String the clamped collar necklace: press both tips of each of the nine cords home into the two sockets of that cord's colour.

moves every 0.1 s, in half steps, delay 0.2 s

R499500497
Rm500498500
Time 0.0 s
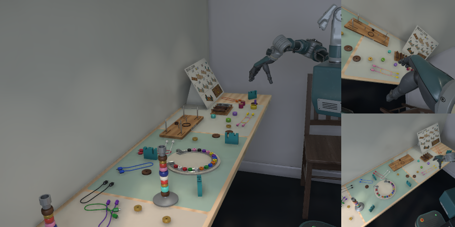C518 R614610699501600500426501567096t515488623i521606624m504606625r487607622l472604602e693577736

Ri498500500m500481499r500489501l500498501
Ri496500500m500456485r500458494l502476507
Ri495500500m502445462r502437467l506446496
Rm502460456r503450448l507439468
Ri498500500l505462455
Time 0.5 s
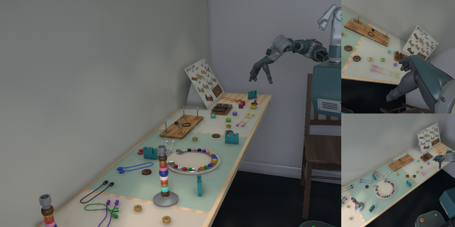C518 R614610699501600500426501567085t515488623i518605624m504572617r487576620l473589608e693577736

Rl501489465
Rm500499494l500500486
Rm500500495r500501495l501500495
Rl501501497
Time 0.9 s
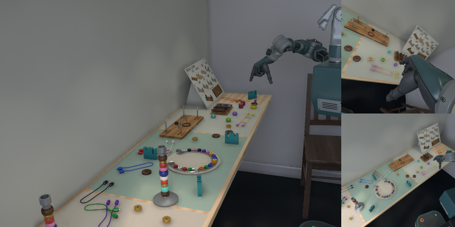C518 R614610699501600500426501567071t515488623i515605624m506543579r490539571l478538564e693577736

R501502494496500500500l500501497
R502506488487502502500l500501499
R501512482480504503500
R502516476472506505500
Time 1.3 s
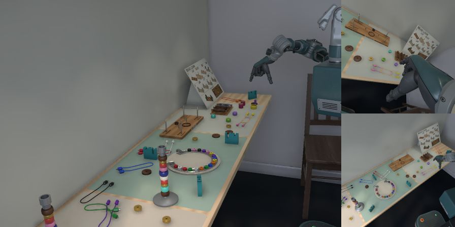C518 R614610698501600497426503567072t515488623i515606624m506544574r490540566l479539560e693577736

R502518469463506504500
R504516465454508504500
R504514461444512505500
R504510456437518506500
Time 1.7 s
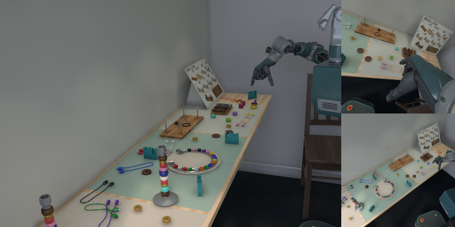C518 R615614692498597475428516568072t515488623i515606624m506544574r490541566l479539560e696581737

R505502455431522505500e542552503
R504492456425526503500e548554500
R505480464418530502500e553556496
R504468472414534502500e562552492
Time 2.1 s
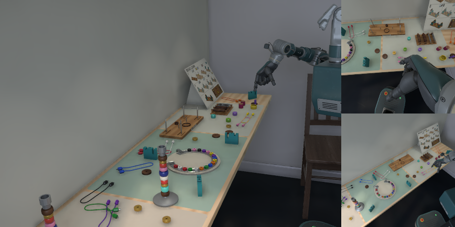C518 R615614682489575435437545563072t515488623i515606624m506544574r490541566l479539560e703590738

R503456486408538501500e570548487
R501446503402544498500e573542481
R500440525400548494500e575536478
R499438546397550492500e575528473
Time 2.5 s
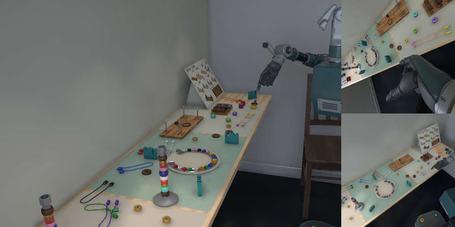C518 R615605677467524408451579538072t515488623i515606624m506544574r490541566l479539560e715601737

R500438569395552491500e579520471
R502444591394554488500e578508468
R505452609394554488500e576498467
R511464623394556488500e570490466
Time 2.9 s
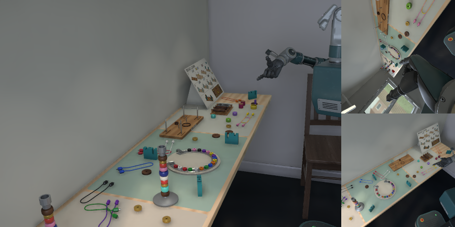C518 R613590690435465432463592488072t515488623i515606624m506544574r490541566l479539560e731607732

R517480636395556487500e564478467
R524494640397556488500e562466468
R531508640400556490500e556460470
R537522634403556489500e545452473
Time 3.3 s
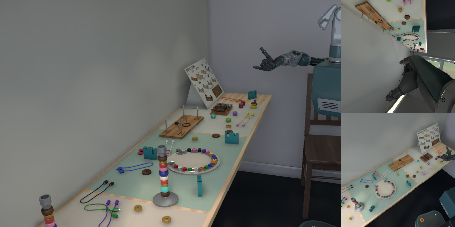C518 R615583719415447500457568440072t515488623i515606624m506544574r490541566l479539560e745604726

R541534627406556491500
R543542614413558492500
R545552599417556492500
R545556583422554495500e505444491
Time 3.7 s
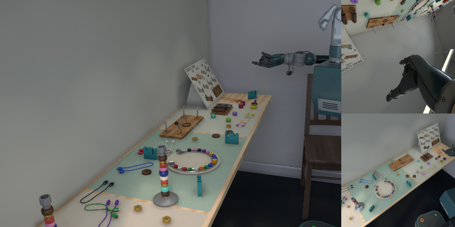C518 R624590750425477562434526430072t515488623i515606624m506544574r490541566l479539560e755595720

R545562567428554494500e498446496
R543562550434552495500e492442498
R542560535439550493500e488448500
R539558524446546495500e482454504
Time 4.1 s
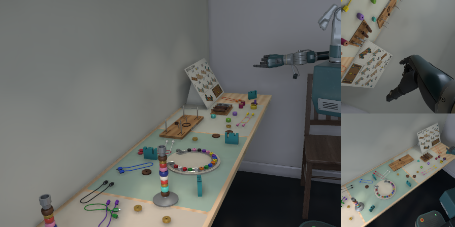C518 R635604768456523587411498455072t515488623i515606624m506544574r490541566l479539560e756583719

R535554515453542494500
R531552506460540493500
R526546499464536494500
R522540494469532494500
